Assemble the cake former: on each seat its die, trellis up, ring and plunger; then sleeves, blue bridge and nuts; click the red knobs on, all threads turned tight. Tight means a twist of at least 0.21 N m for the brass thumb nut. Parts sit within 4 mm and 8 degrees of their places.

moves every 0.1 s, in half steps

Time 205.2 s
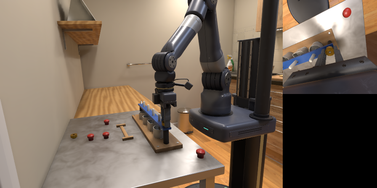C512 R515562406500600500505500400027e561443444

R500500502500612500500
R500500502498612500500
R500500502498612500500
R500500502500610500500
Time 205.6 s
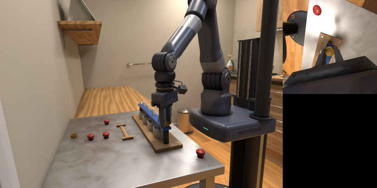C512 R515562406500600500428500430027e561443444

R500500502500610500500
R500500502498610500500
R500500502498612500500
R500500502500614500500
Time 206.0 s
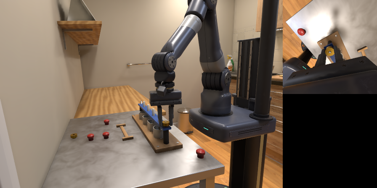C512 R515562406500600500400500507027e561443444

R500500502500612500500
R500500502500586500500
R500500502500544500500
hold
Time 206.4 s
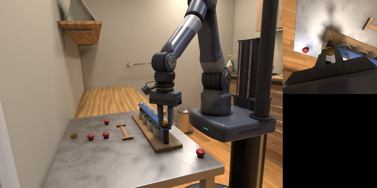C512 R515562406500600500422500562027e561443444

hold
R500500502500500500510
hold
hold
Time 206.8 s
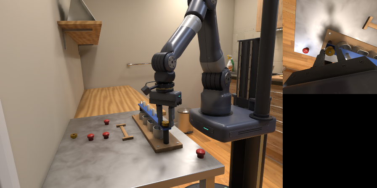C512 R515562406500600500422500563037e561443443

R500498502
R500498502500492500500
R500498502500452500500
R500500502500410500500
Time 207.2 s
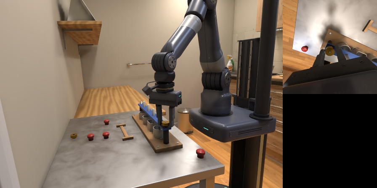C512 R515562406500600500413500550037e561443444

R500500502500394500500
R500500502500388500500
R500498502498388500500
R500498502500386500500
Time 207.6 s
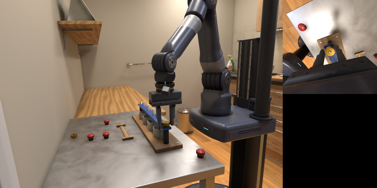C512 R515562406500600500402500481037e561443444

R500498502500386500500
R500500500500388500500
R500500502500388500500
R500500502500388500500
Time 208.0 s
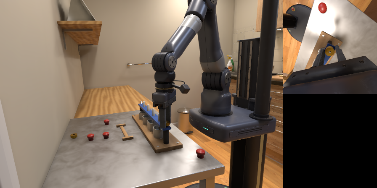C512 R515562406500600500459500409037e561443444

R500498502500388500500
R500498502500388500500
R500500502500388500500
R500500502500388500500
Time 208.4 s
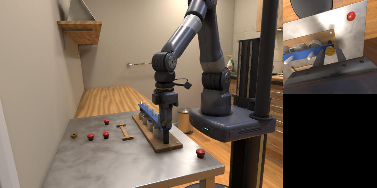C512 R515562406500600500541500409037e561443444

R500500502500388500500
R500498502500388500500
R500498502500386500500
R500498502500388500500
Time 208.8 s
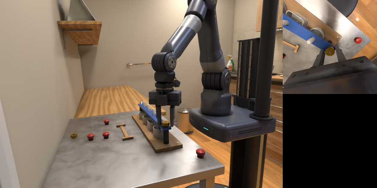C512 R515562406500600500595500470037e561443444

R500500502500388500500
R500500502500388500500
R500500502500388502500
R500498502500388502500
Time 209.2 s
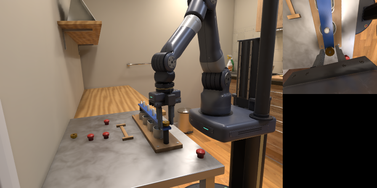C512 R515562406500600500585500552037e561443444

R500498500500390500500
R500498500500388500500
R500500502500388500500
R500500502500394500500
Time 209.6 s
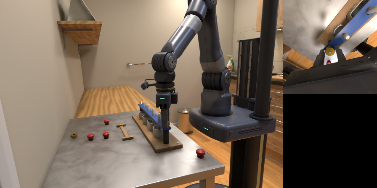C512 R515562406500600500518500598037e561443444

R500500502500434500500
hold
hold
hold
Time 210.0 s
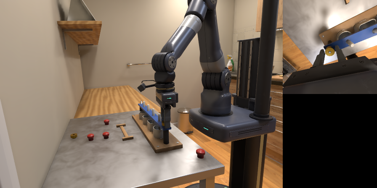C512 R515562406500600500489500599037e561443443

R500498502500500500478
hold
hold
hold
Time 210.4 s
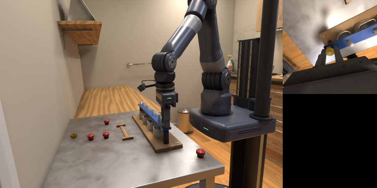C512 R515562406500600500489500599027e561443443

R500500502500526500500
R500500502500570500500
R500500502500600500500
R500500502500610500500
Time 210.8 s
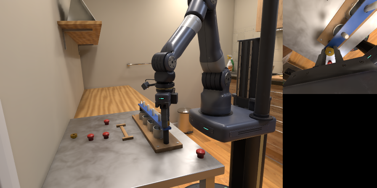C512 R515562406500600500543500590027e561443443

R500500502498612500500
R500500502498612500500
R500500502500610500500
R500500502500614500500
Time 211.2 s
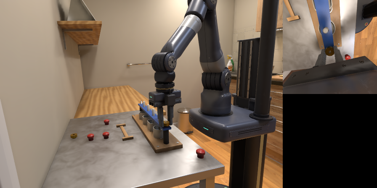C512 R515562406500600500592500539027e561443443

R500500502500614500500
R500500502500612500500
R500500502500612500500
R500500502500614500500
